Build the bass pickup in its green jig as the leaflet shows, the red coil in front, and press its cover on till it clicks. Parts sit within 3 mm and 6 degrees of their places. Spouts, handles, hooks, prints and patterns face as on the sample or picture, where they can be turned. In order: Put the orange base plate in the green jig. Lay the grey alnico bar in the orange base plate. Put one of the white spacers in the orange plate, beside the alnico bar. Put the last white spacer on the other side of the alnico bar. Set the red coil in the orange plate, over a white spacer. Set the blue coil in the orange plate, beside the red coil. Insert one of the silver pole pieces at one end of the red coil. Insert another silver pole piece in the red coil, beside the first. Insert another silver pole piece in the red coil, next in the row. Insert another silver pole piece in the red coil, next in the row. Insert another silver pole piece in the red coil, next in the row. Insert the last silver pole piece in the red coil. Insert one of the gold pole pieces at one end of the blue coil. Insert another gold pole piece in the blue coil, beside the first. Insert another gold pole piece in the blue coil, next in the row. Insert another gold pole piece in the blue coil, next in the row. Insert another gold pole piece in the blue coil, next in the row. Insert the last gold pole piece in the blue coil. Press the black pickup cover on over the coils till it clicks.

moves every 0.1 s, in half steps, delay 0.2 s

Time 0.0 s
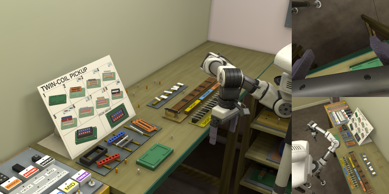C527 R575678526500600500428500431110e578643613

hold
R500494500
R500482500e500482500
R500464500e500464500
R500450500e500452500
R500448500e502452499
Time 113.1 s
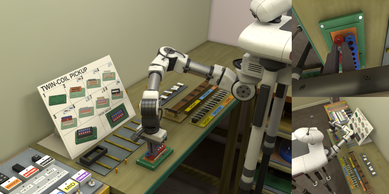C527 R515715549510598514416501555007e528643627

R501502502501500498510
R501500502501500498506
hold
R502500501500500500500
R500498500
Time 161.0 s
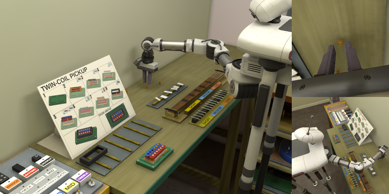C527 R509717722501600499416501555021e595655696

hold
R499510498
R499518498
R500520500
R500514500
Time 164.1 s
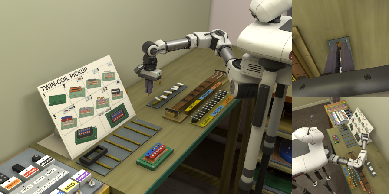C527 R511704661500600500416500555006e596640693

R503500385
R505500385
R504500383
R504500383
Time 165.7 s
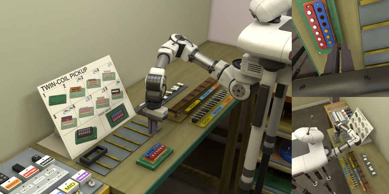C527 R514704566500600501416500555006e540636652

R500526484
R499518498
hold
R501502502
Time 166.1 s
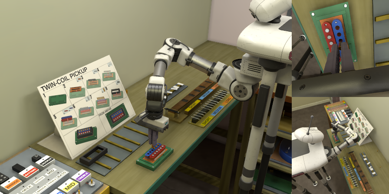C527 R514709557500600500416500555006e535638644

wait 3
R500500500
R499502498
R499506498501500498500
R499510498
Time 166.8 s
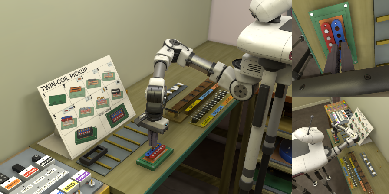C527 R514710557500600500416500555006e535639644

R500512500
R500512500
R500514500
R500516500
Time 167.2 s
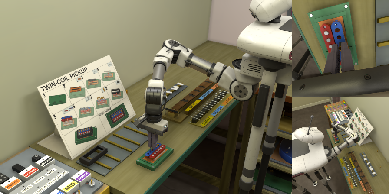C527 R514712557501600501416500555006e534640643

R500520500
R500522500
R500526500500500500500
R500528500
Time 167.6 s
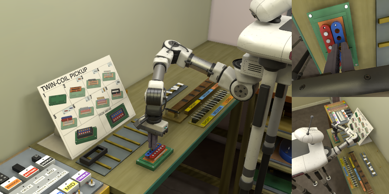C527 R514713557501600501416500555006e534640643

R500530500
R500528500
R500528500
R500526500
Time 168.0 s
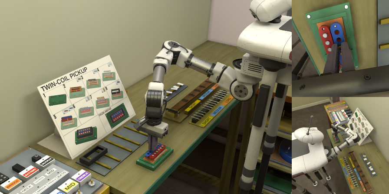C527 R514715557500600501416500555006e533641643

hold
hold
R500510500
R500502500499500498510
R500500500500500500506
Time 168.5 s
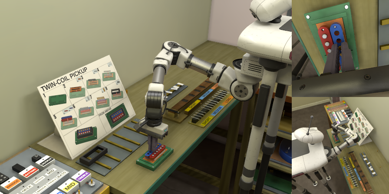C527 R514716557500600501416500555006e533642643

hold
hold
hold
hold
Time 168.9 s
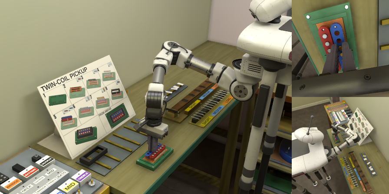C527 R514716557500600501416500555012e533641643

R500498500
R501484502
R501470510
R504466540
R505470575500500500508
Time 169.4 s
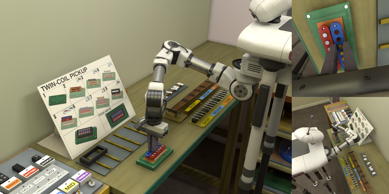C527 R514714557500600501416500555012e534641643

R508480599
R508490610
R509498613
R508500616
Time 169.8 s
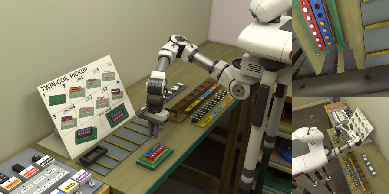C527 R515708573500600501416500555012e541637655

R508502616
R509502613
R509502613e586516568
R509500613
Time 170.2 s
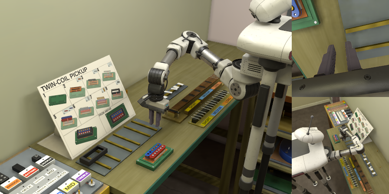C527 R517708597500600501416500555020e557638673

R510500615
R508500616
R507500614
R507500614
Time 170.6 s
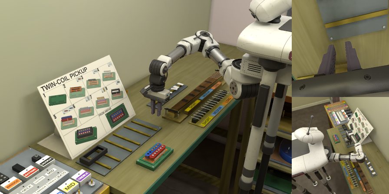C527 R519708620500600500416500555020e576641686

R509500613
R510500615
R509500613
R507500614
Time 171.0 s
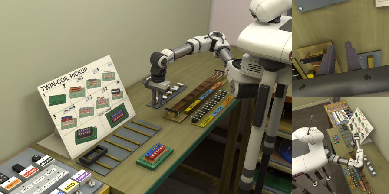C527 R521708644500600500416500555020e594643693

R507500614500500500500
R508500616
R510500615
R509500613
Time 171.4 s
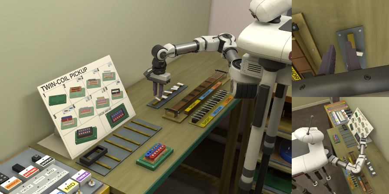C527 R523708668501600500416501555020e607646696

R507500614
R507500614
R509500613
R509500613
